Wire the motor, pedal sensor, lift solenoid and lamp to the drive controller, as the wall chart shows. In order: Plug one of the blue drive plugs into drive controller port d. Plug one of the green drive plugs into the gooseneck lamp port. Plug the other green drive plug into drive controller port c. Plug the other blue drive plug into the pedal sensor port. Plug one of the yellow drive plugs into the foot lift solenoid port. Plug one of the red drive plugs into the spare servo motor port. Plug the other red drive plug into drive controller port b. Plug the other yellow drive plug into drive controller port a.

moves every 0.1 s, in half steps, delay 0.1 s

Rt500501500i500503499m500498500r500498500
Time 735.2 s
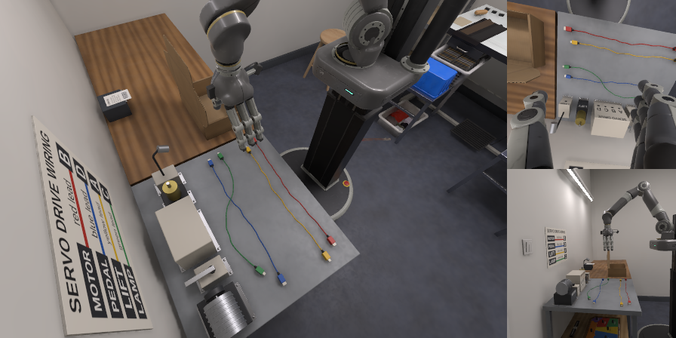C557 R487632377500600500560500420152t500408676i530590678m500590678r470590678e543505434

Rt500494496i500517492
Rt500509503i500518491m500481506r500481506
Rt500529510i500518490m500481506r500481506
Rt500529510i500517489m500481505r500481505
Rt500524506i500515488m500480503r500480503
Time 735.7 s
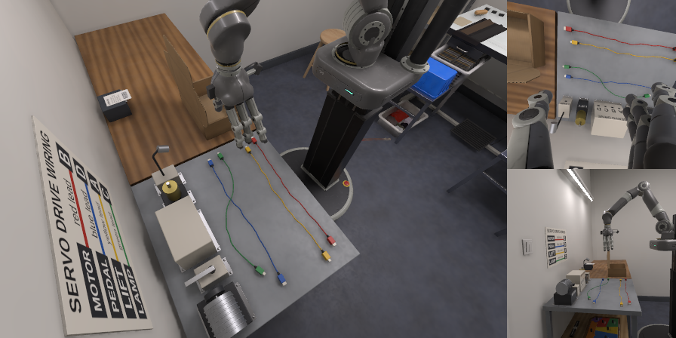C557 R487632377500600500560500420128t500422681i530611668m500573684r470573684e543505434

Ri500511490m500480502r500480502
Rt500508501i500508493m500480501r500480501
Rt500508500m500483500r500480500
Rt500508500m500487499r500481499
Rt500508499m500490498r500481498
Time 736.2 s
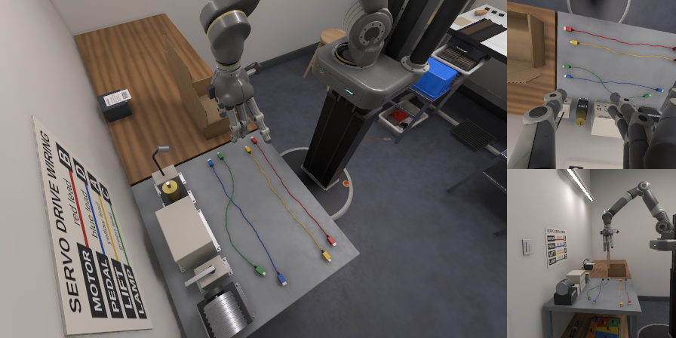C557 R487632377500600500560500420079t500442685i530627655m500544686r470542686e543505434

Rt500508499m500493498r500481497
Rt500508499m500493498r500481496
Rt500509498m500494498r500482495
Rt500510497m500494497r500482494
R502502498500502500500t500511497m500495497r500483493
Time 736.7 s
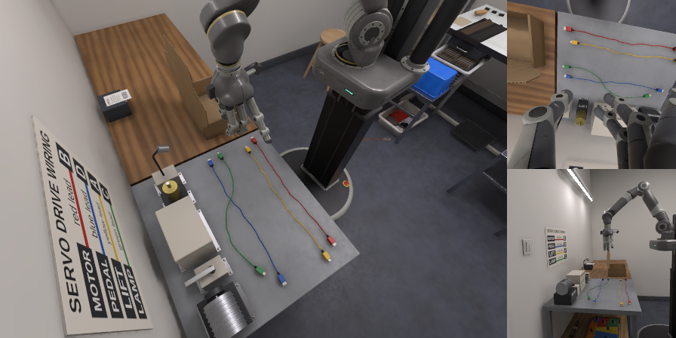C557 R487632377500600500560500420054t500454683i530627655m500532682r470513680e543505434

R502504494498504500500t500511496m500495497r500483492
R504506490496506500500t500512495m500495497r500484491
R506508486496510498500t500511495r500484490
R510510482496512498500r500488491
R510512480494514498500r500492493
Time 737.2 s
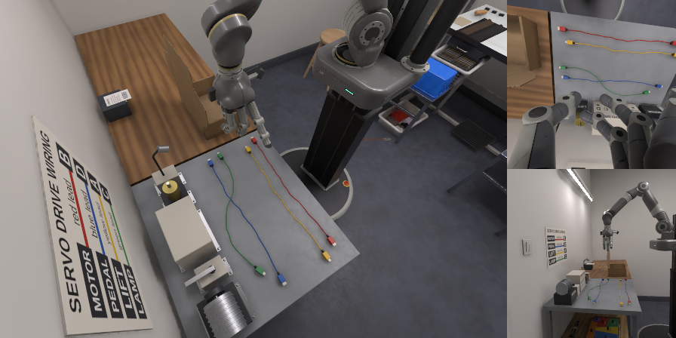C557 R488633374501600498555498417030t500471677i530627655m500525678r470487667e543506434

R512512476494518498500r500495494
R512514472492522498500r500496494e500502486
R514518470492524498500r500497494e502502484
R518518468490526496500r500497494e498502486
R518520466490528496500r500497494
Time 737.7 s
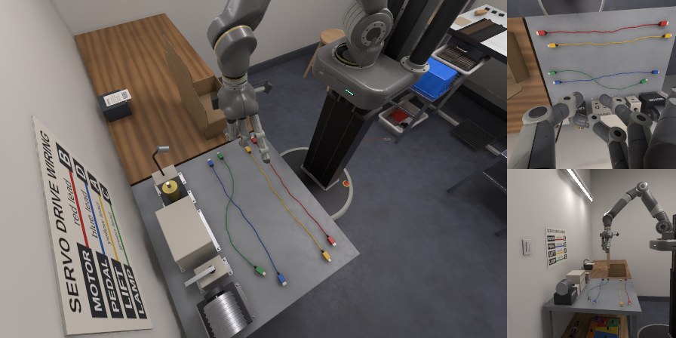C557 R492638366502600491537491408028t500473676i530626655m500524678r470479657e542507431

R518522464490530496500r500497494
R520522462490534494500r500498494
R520522462490538494500r500498494
R520524462488540494500r500498494e500504478
R522524462488542492500r500499494e500506476
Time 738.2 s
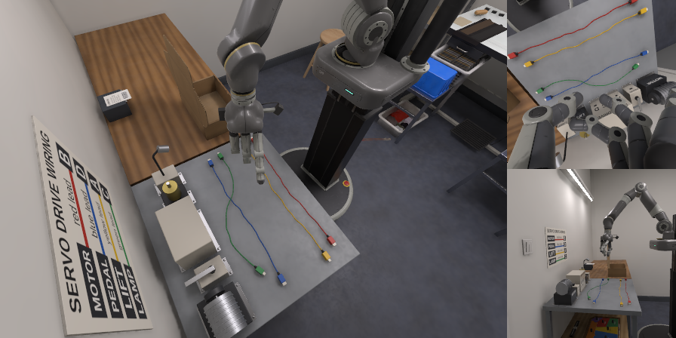C557 R497644356503598481505481402028t500473676i530626655m500524678r470475647e540508426

R522524460490544492500r500499494e498506478
R520526462490544492500r500499494e496508476
R518526464490548490500r500499494e498508476
R518526466490550490500r500499494e500508474
R516526470490552490500r500500494
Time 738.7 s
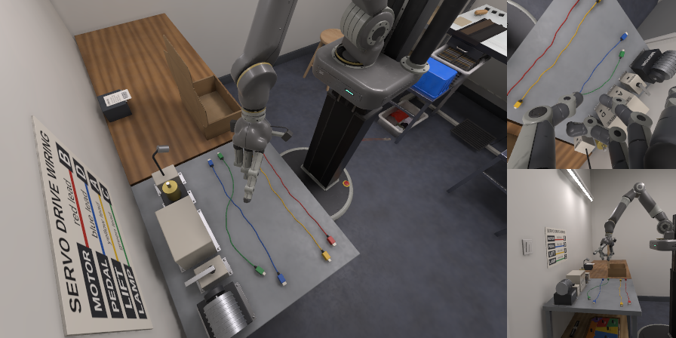C557 R503651345501596472460474412028t500473676i530626655m500524678r470474637e539510419

R516528472490552490500r500500494
R514528474490554490500r500500494
R510526478490556492500r500500494
R510526482492556492500r500500494
R508528488492556490500r500501494
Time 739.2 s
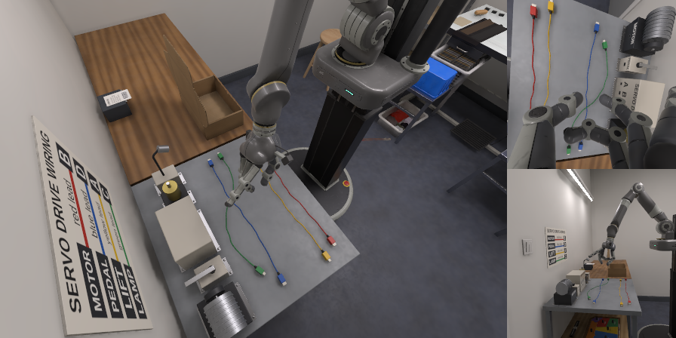C557 R506659338493593465419474447028t500473676i530626655m500524678r470474627e540513411

R504526490490556492500r500501494
R502526496490556494500r500501495
R502524500492556494500
R498524504492556496500
R496522508490556498500e514508466
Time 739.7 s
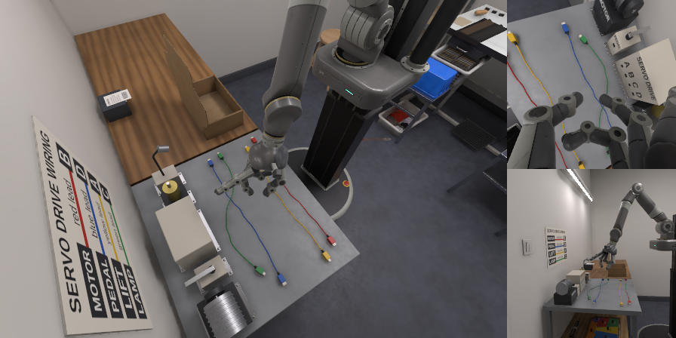C557 R507666336481591464402479500028t500473676i530626655m500524678r470475619e542515402

R494520512490554498500
R496518514490554498500
R494516518490552500500e522510466
R490512520490550504500e524508466
R492510522490548504500e522510468
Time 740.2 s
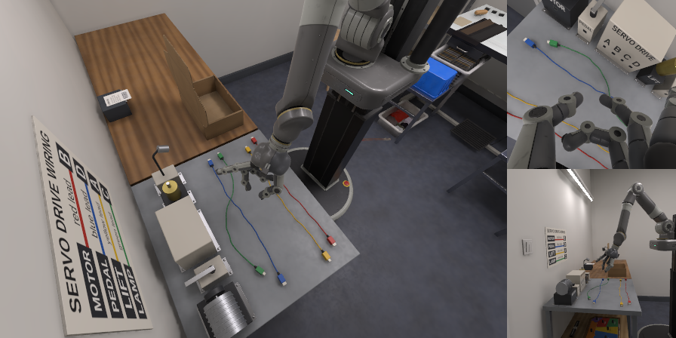C557 R504671340465589470415483550028t500473676i530626655m500524678r470475619e545518394

R490510526490546506500e520510470
R490506526490542508500e520510472
R490504526490540508500e522508474
R490502528488538508500e522508474
R490498528488536508500e520508476
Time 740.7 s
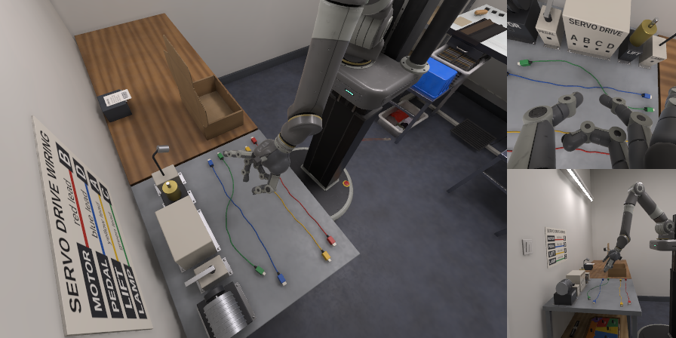C557 R501673347449583479444487582028t500473676i530626655m500524678r470475619e550520387

R490496526490532508500e518506478
R490496526492530510500e518508480
R492496522490528510500e518508482
R492494522490524510500e516508484
R492494520492520508500e514506484
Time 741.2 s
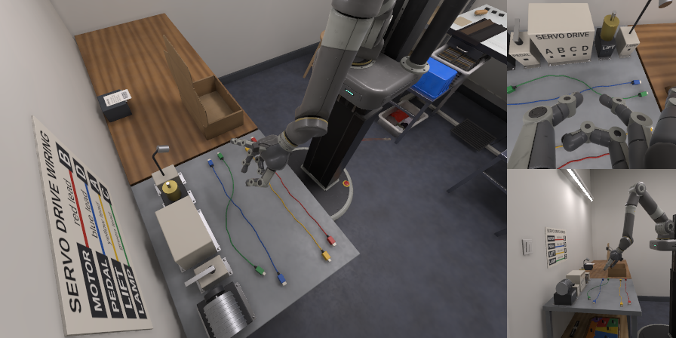C557 R498672355438577487472494596028t500473676i530626655m500524678r470475619e555522382

R494494518494518508500
R496494516494516508500
R498494514494514506500
R496496512496512506500
R496496508498508504500
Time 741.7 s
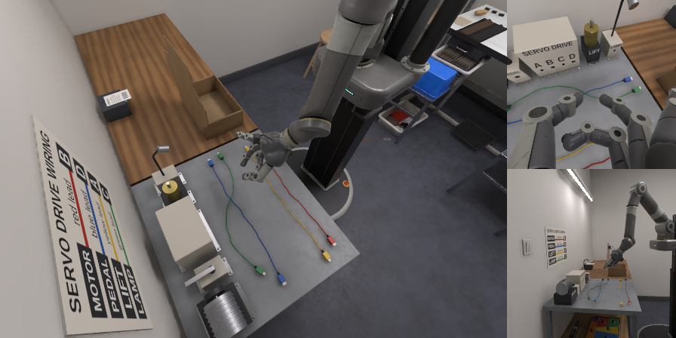C557 R497670359431572492487499599028t500473676i530626655m500524678r470475619e558523379

R498498504498504502500
R500498504498502502500
hold
hold
R498502500
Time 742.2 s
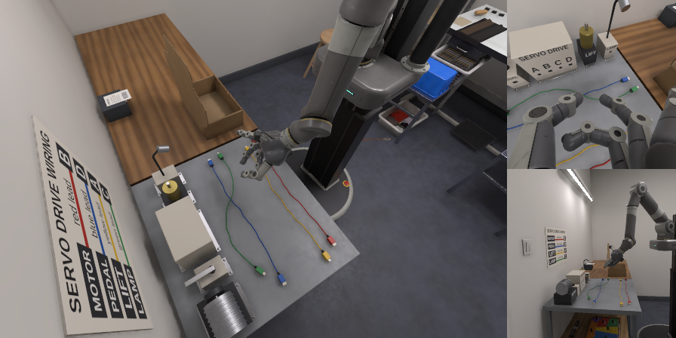C557 R496669361430571493490500600028t500473676i530626655m500524678r470475619e558523379

R488510510500502500500
R476518520500508500500
R468524524500518500500
R466526526500530500500
R468526524500536500500
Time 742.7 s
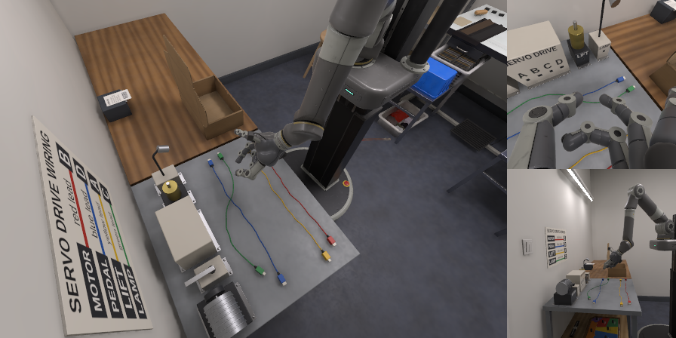C557 R490674365429571500500500600028t500473676i530626655m500524678r470475619e555527376

R472526522500536500500
R470524524500536500500
R468524524500536500500
R468526524502536500500
R468526524502536500500
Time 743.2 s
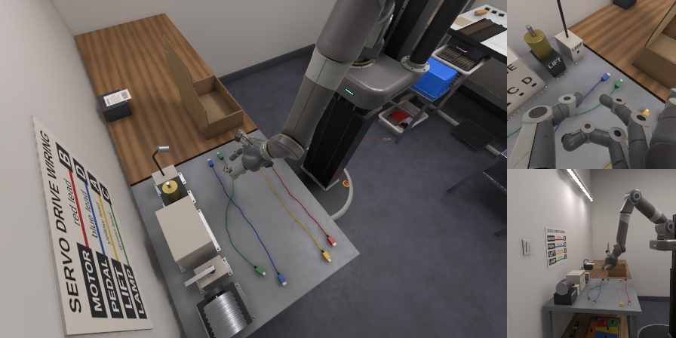C557 R482681372434571524535501594028t500473676i530626655m500524678r470475619e552536370

R468524524500536500500
R468524524500538500500
R468526524500538500500
R466526522500536500500
R466526522500536500500
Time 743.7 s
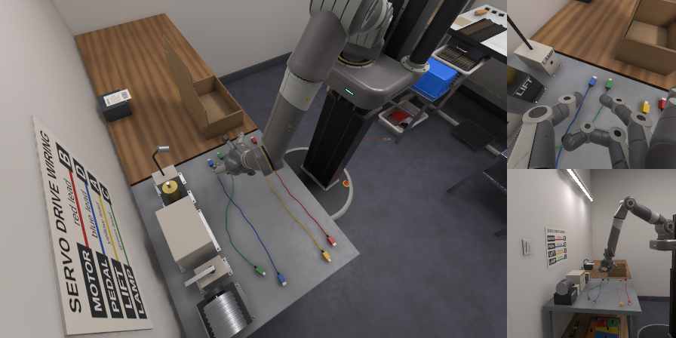C557 R473688379446570547566500575028t500473676i530626655m500524678r470475619e541546369

R468526524500536500500
R468528524500536498500
R468530524498534500500
R466534526500528500500
R466536526500520500500
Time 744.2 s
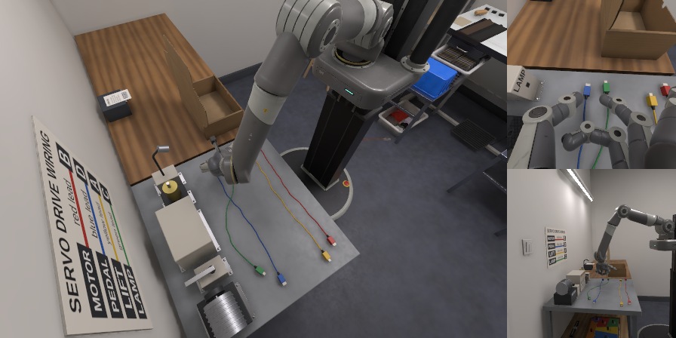C557 R465696386465571562587500549028t500473676i530626655m500524678r470475619e528559372

R474532522
R484522516
R492510506
R498502502500500500500
R500500500
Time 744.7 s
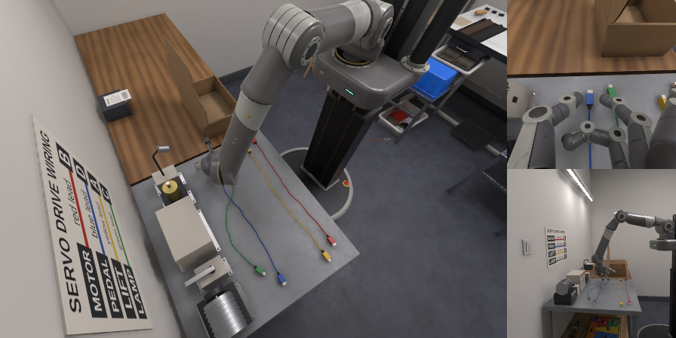C557 R459702390469571564590500544028t500473676i530626655m500524678r470475619e521568374

hold
hold
hold
R500512500
R498526500
R498532500
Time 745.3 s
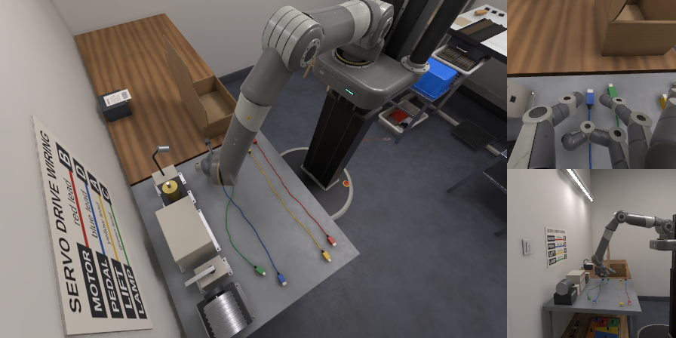C557 R460704390470571564590500543028t500473676i530626655m500524678r470475619e521569374

R500530500
R500520500
R500510500
R500504500
hold
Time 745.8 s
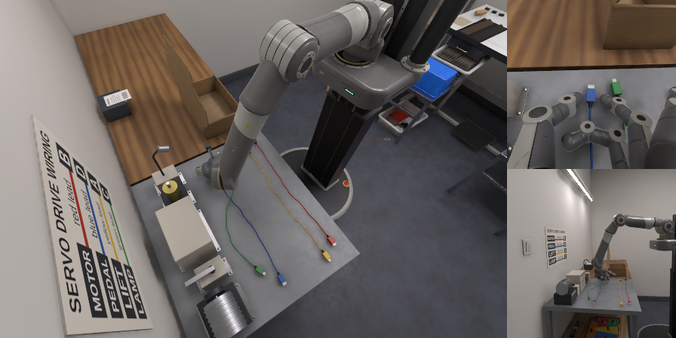C557 R459710390469571564590500543028t500473676i530626655m500524678r470475619e520575373

hold
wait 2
R500500500498498500500
R500502500
R500502500500498500500
R500500500
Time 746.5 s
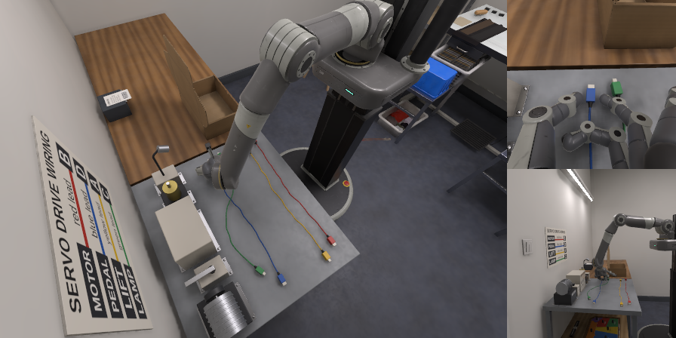C557 R459710390469571563590500544028t500473676i530626655m500524678r470475619e520574373

hold
hold
hold
Rt500510500m500485496
hold
Rm500485496
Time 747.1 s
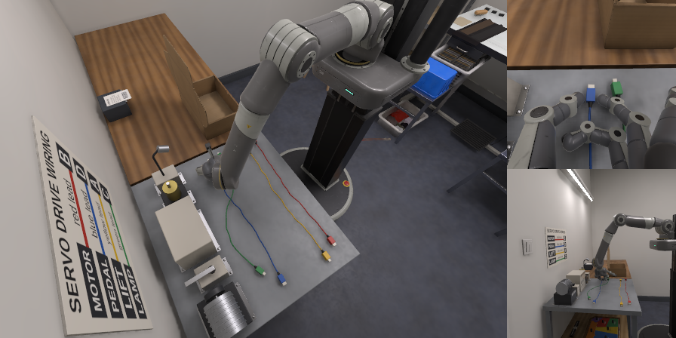C557 R459710390468571563589500545016t500477676i530626655m500517676r470475619e521574373

Rt500507499m500486495
Rt500511498m500485494
Rt500515496
Rt500519495
Rt500521492
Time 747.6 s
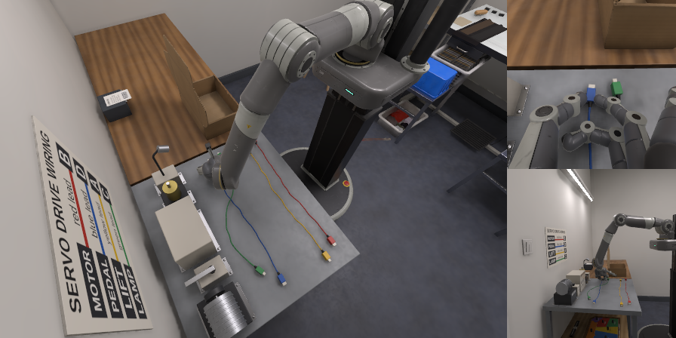C557 R459710390468571563589500545011t500480677i530626655m500515676r470475619e521574373

Rt500522491m500484493
hold
hold
hold
R504486496
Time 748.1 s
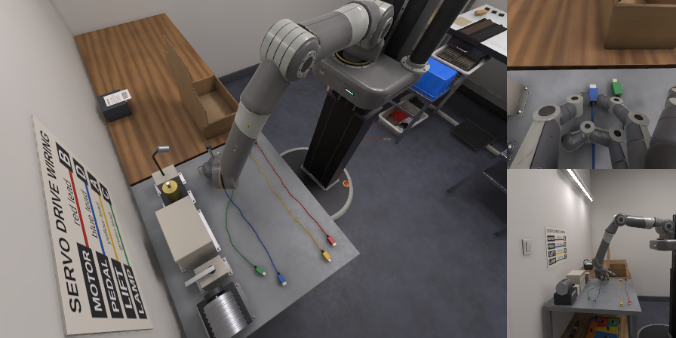C557 R459710390468571563589500545010t500486676i530626655m500520677r470475619e521574373

R506470492500496500500
R508458484500484500500
R510456480502472498500
R512462474502468498500
R512470472504466498500
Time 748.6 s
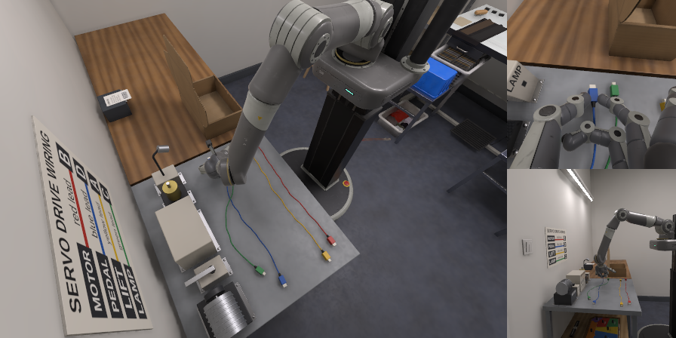C557 R461701386460571558582499558010t500487676i530626655m500521678r470475619e525565371

R512476468504466498500
R512482466504466498500
R512486466502466498500
R512490464502466498500
R512494462502466498500t500489503
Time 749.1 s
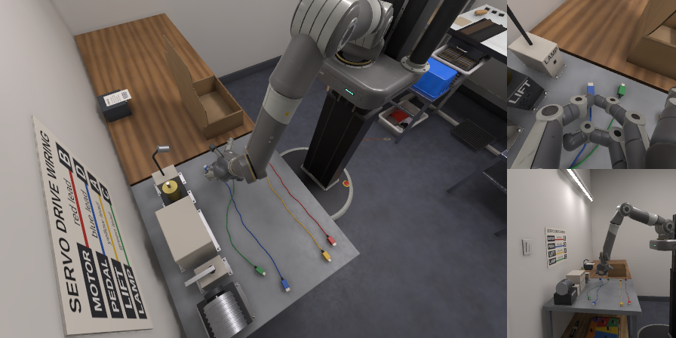C557 R464695376444571544558496581000t500494673i530626655m500512675r470475619e534556368

R512496462504466498500t500489503
R512498462504466500500t500496498
R510500464502466500500t500499498
R510500464502464500500t500501498
R510500462504464500500t500503497
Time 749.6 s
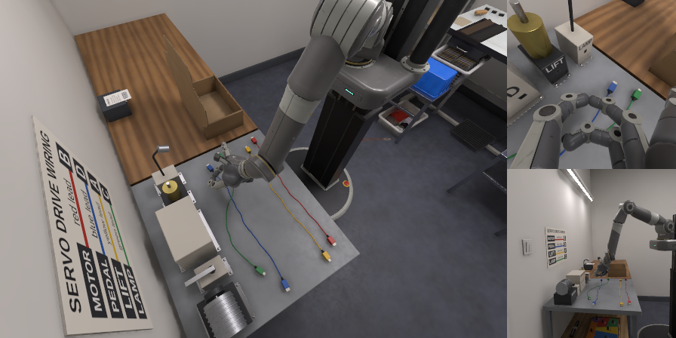C557 R467695365434570526529492595000t500484674i530626655m500504671r470475619e542554364

R510500462504466500500
R510500462502466500500t500504497
R506500462502466500500t500505497
R504502462502466500500t500506496
R502506462502466500500
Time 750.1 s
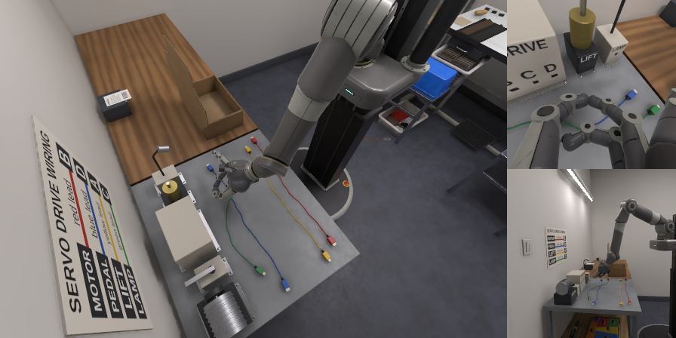C557 R469695354428569505496488599000t500484672i530626655m500503671r470475619e547553362

R500508462504464500500t500506496
R494510464504464500500t500507496
R488512464502468502500t500507496
R478520462500476502500t500507496
R470526464500484500500
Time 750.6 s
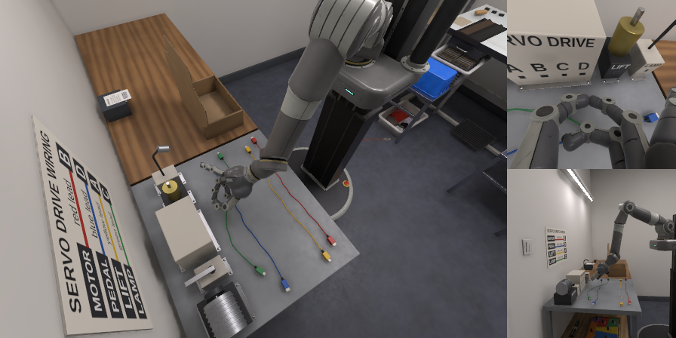C557 R468698343429569485466485593000t500485671i530626655m500504671r470475619e542554364

R472522474500490500500t500507496
R480514486
R490508496
Rt500507496
hold
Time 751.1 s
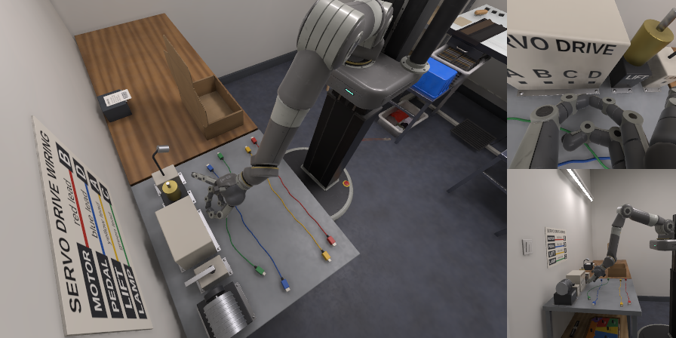C557 R463703338430569481460485590000t500485671i530626655m500504671r470475619e537560364

R500498500
hold
R500500500
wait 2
Rt500496498m500510506
Rm500517507
Rt500497498
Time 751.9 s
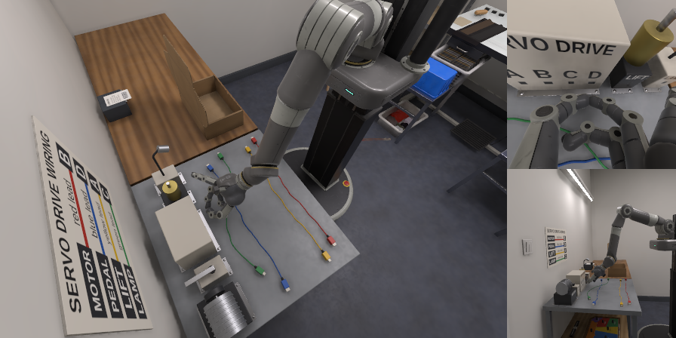C557 R463702338430569481460485591000t500485670i530626655m500506672r470475619e537560364

Rt500500497m500512502
Rm500507501
Rt500498501
Rt500491506
Rt500491507
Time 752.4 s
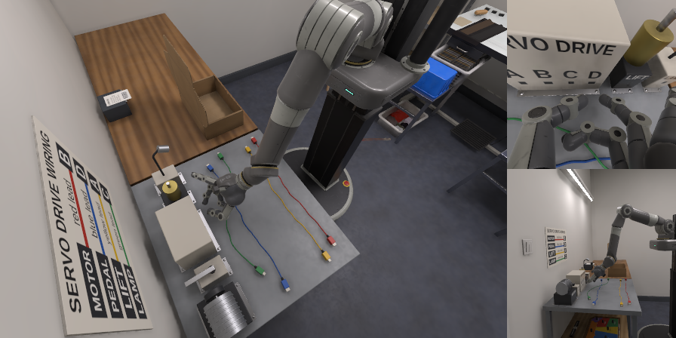C557 R463702338430569481460485591018t500482669i530626655m500524678r470475619e537560364

hold
hold
hold
R510488508500502500500
R518478516498506500500
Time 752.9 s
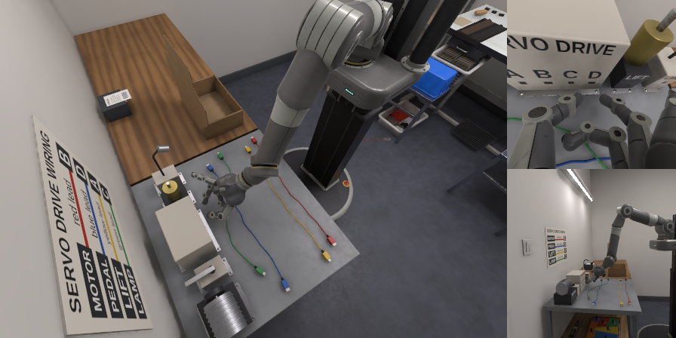C557 R463702338430569481461485591028t500473676i530626655m500524678r470475619e537560364

R520474524498518498500
R516478530498528498500
R510482532496534498500
R504488536496536500500
R500490538498536500500
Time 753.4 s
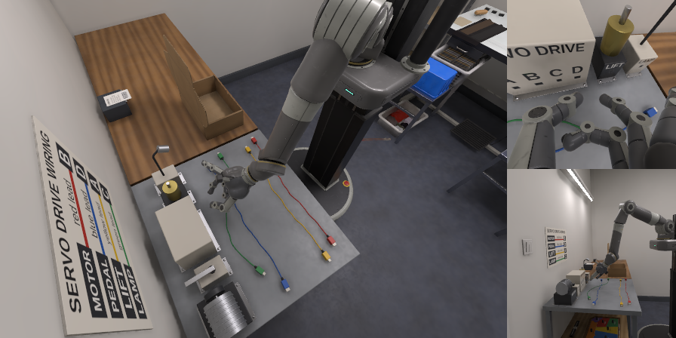C557 R467696346428570495481488598028t500473676i530626655m500524678r470475619e543554363

R498494536498534500500
R494496536496534500500
R492498538496536500500
R492498538498536500500
R492500536498536500500
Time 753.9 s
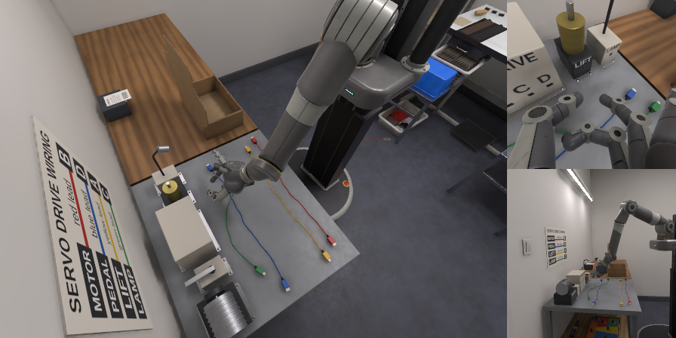C557 R466695357430570515514492599028t500473676i530626655m500524678r470475619e548554361

R490500536496534500500
R488502538496534500500
R490502538498534502500
R492504536498534502500
R492506536496536502500
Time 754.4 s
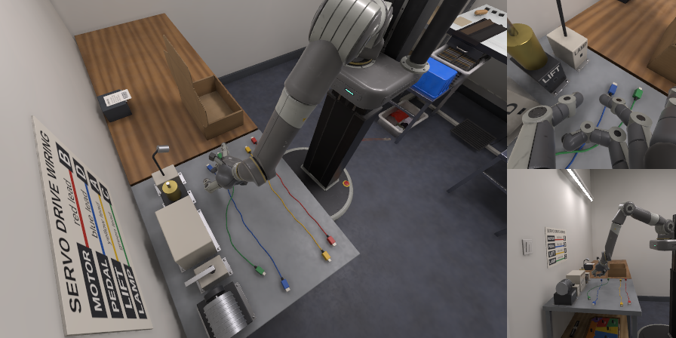C557 R463695368438570535545496589028t500473676i530626655m500524678r470475619e542556363

R490508538496536502500
R490512536498534500500
R492514534498532500500
R492520538498526502500
R494526540498518502500
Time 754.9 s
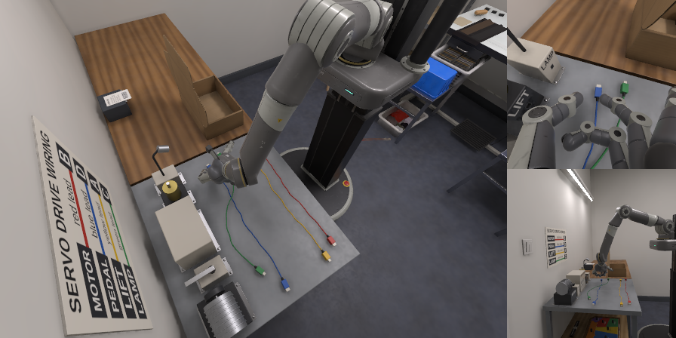C557 R461698378451571551571499570028t500473676i530626655m500524678r470475619e534561366

R496524532
R498518520500502500500
R500510510
hold
hold
